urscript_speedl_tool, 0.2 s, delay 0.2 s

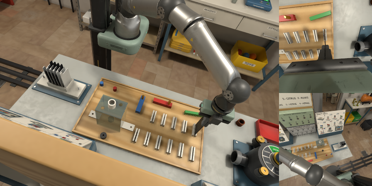R 348 624 322, 0 100 0, 96 0 -28, 1. Base. Camera 757, 10 81 58, 99 -13 0

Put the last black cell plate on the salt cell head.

speedl(in_tool([0.007, -0.141, -0.112, 0.00, -0.01, 0.69]), a=5)
rq_move(255)
set_base([0.000, 0.000, 0.00])
